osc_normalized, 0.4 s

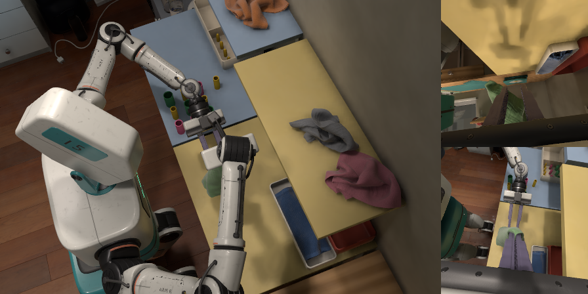R 387 -27 389, 0 47 -88, 100 0 0, 2. L 387 59 151, 1 -90 -44, 100 1 0, 30. Base. Camera 267 -600 1515, 9 46 -88, 93 -35 -9

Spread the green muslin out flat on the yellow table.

[0.000, 0.000, 0.000, 0.000, 0.000, 0.000, 1.00, 0.000, 0.040, 0.011, 0.000, 0.000, 0.000, 0.53, 0.000, 0.000, 0.000]
